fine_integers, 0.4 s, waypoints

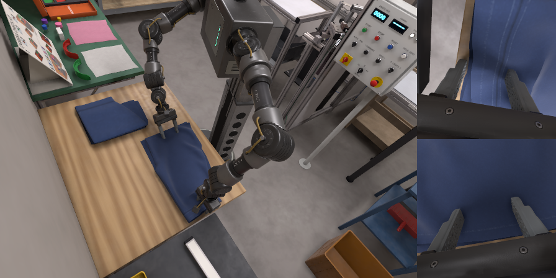R 331 209 20, -23 53 -81, 93 38 -2, 70. L 246 620 15, 3 -7 -100, 38 -92 7, 57. Base. Camera 502 978 1048, -28 -54 -79, -95 24 18
33140,20945,1997,-14485,-21380,-4452,7007,24570,61983,1497,30118,5954,253,5689,0,0,0

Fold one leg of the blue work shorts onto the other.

33322,20735,1780,-14589,-21396,-4351,7011,24605,61867,1367,30202,5971,254,5053,-1,0,-2
